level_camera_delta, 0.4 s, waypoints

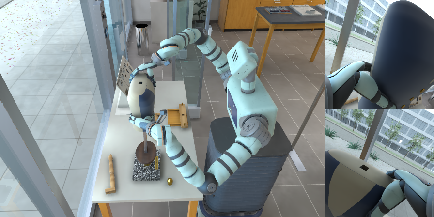R -99 605 901, -17 93 -32, -99 -15 7, 81, tips 11 -16 100, 17 93 102, 3 90 105. L -98 715 810, 1 33 94, 100 -1 0, 81, tips 11 8 104, 17 -92 102, 2 -90 105. Base. Camera 1142, -1 64 77, 100 1 0

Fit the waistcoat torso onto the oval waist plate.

R500578499500500501500t501513503i500488504m501490501 L501576501500500499491t505484503i502509503m500511501 B500500500
